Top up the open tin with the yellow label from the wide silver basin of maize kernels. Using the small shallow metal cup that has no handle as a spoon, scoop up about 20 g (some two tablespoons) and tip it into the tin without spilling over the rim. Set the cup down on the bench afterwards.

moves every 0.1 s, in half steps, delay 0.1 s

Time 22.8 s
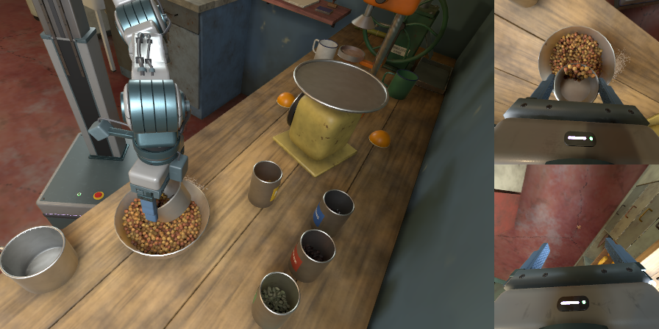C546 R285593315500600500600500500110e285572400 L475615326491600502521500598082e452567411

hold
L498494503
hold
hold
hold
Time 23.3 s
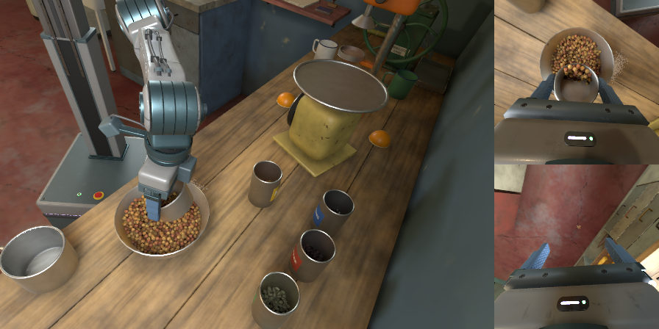C546 R285593315500600500600500500110e285572400 L475614325486599503521500598082e452566410

hold
hold
hold
hold
L513486509
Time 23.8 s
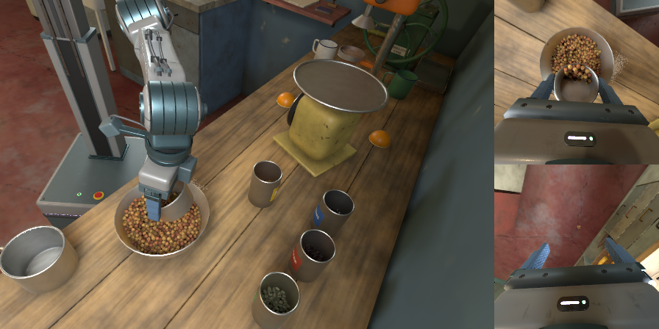C546 R285593315500600500600500500110e285572400 L475615325486599503521500598082e452566410

L533476516500500497500
L564464527499500492500
L586458536497502488500
L601456542496502482500
L606460545496502482500
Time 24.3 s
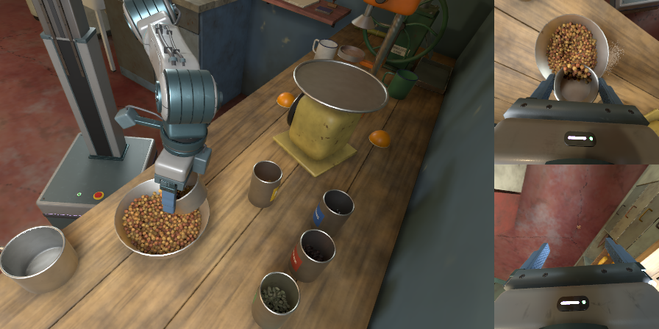C546 R285593315500600500600500500110e285572400 L486610329491600502522500598082e460564414

L608466545497502480500
L611474544496504482500
L611480544495504479500
L613488546494504481500
L613494546495502479500
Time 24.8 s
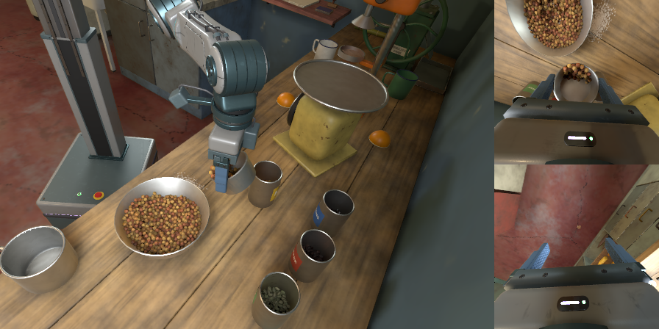C546 R285593315500600500600500500110e284572400 L509604338504600499524500597082e470561422

L613498546494502481500
L613504546494502481500
L608508545496502482500
L592510537496502485500
L569508531
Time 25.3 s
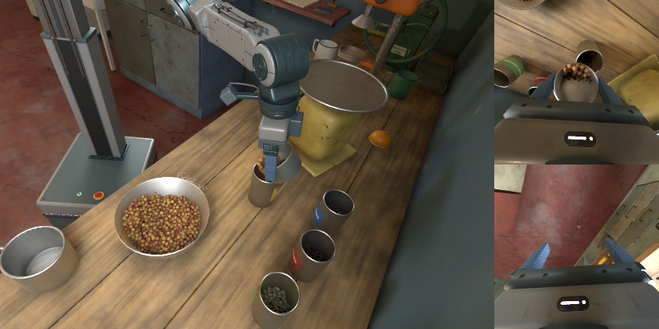C546 R285593315500600500600500500110e284571399 L533606347517598495525500597082e478557428

R496498502 L540504520
hold
hold
hold
hold
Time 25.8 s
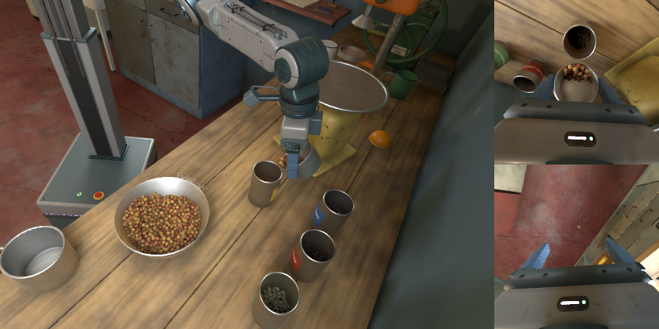C546 R285593315500600500600500500110e284571399 L540607350520598495526500597082e479556429

hold
hold
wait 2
L493496502499500492500
L492498504495500484500
L488504506492500470500
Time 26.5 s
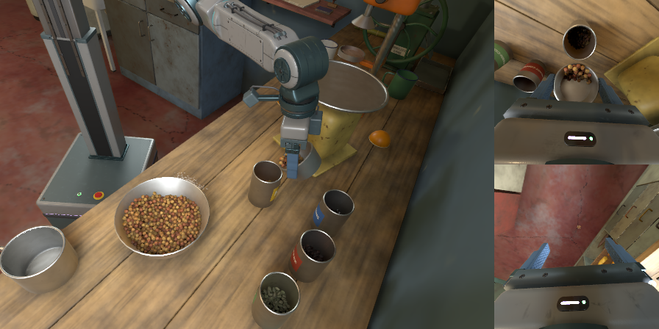C546 R285593315500600500600500500110e284571399 L540607350522597494526500597082e479558431

L486506509488500462500
L483506510488500456500
L481506509487500453500
L482508507487500453500
L484508505487500453500
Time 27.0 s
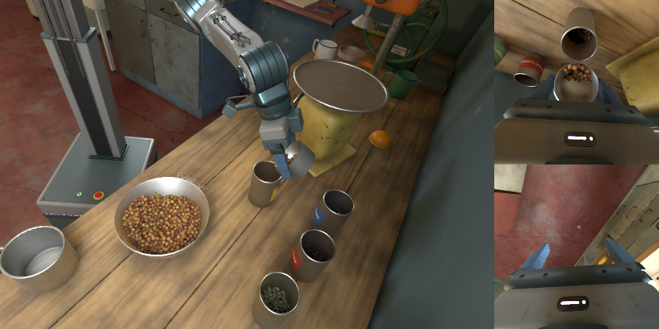C546 R285592315500600500600500500110e284571399 L538609351548587487526500597082e478569444

L484508505487500453500
L482508507487500453500
L482506507488500456500
L485506507488500459500
L486504505490500463500
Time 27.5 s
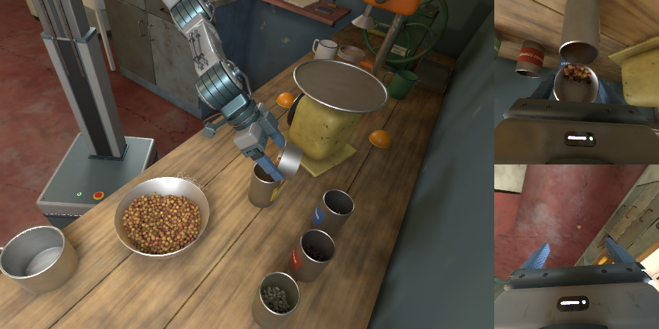C546 R285593315500600500600500500110e284571399 L535612352573565480526500597082e472579451

L486504505492500464500
L486502505492500467500
L488500503491500468500
L489500505492500470500
L491500506491500471500
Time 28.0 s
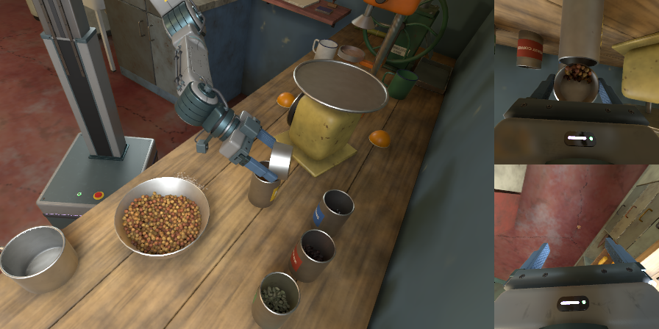C546 R285593315500600500600500500110e284571399 L532613352587544477526500597082e465585454

L491498506491500471500
L492498504491500471500
L492498504493500472500
L490498503493500472500
L490496503493500472500
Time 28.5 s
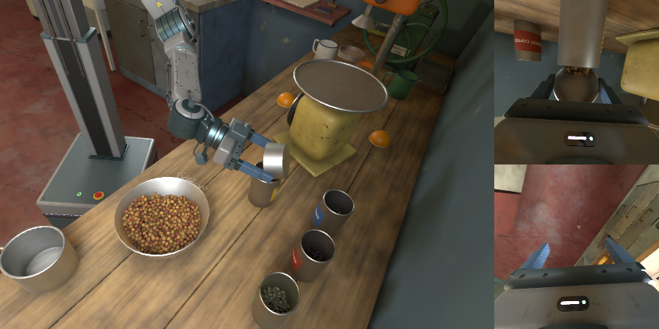C546 R285593315500600500600500500110e284571399 L531614352594525475526500597082e460590454

L489496505493500472500
L492496504495500474500
L494496505495500476500
L495496504495500484500
hold
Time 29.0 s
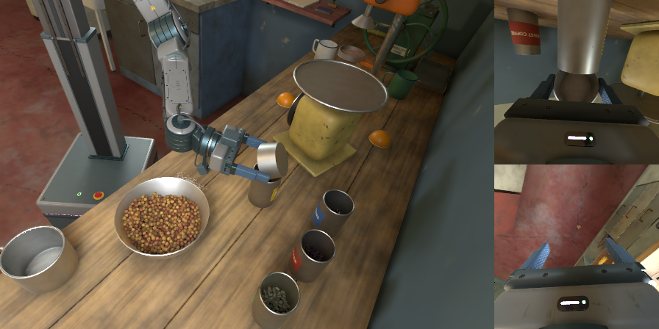C546 R285593315500600500600500500110e284571399 L530614353596506474526500597082e455592453

hold
hold
hold
hold
L500492500502500507500
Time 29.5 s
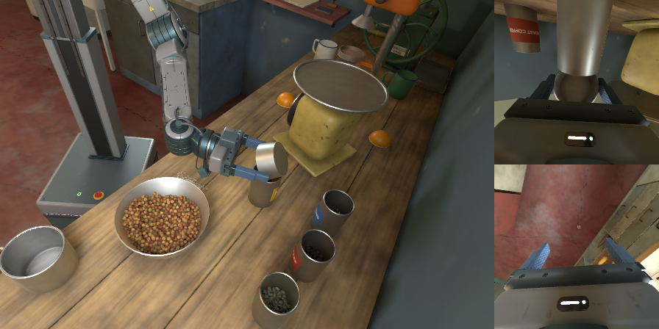C546 R285593315500600500600500500110e284571399 L530614353597503474526500597082e455592453

L504488501505500516500
L510480500509500532500
L516474499511500543500
L520470497512500551500
L521470495514500555500
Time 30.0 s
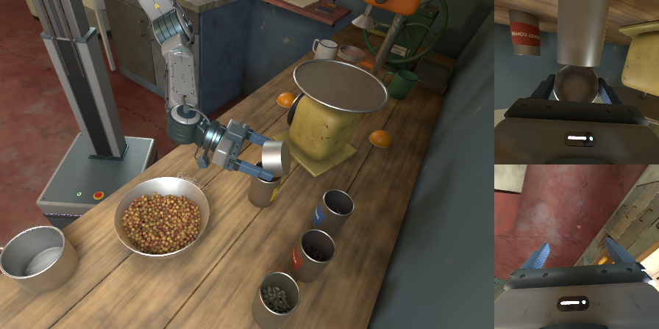C546 R285593315500600500600500500110e284571399 L532611352593526475525500597082e462588455

L521470495514502555500
L520472493516502556500
L522470494514502555500
L517470497514498555500
L487472515511486553500
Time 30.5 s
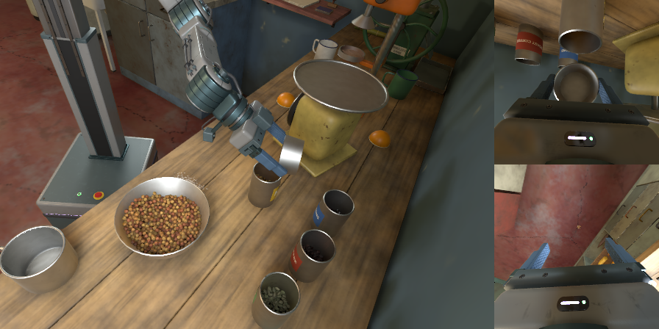C546 R285593315500600500600500500110e284571399 L537606351576562480526500597082e474576450

L452474535511472550500
L430482545506462549500
L426488547506456549500
L430498545502452551500
L431506544499450552500
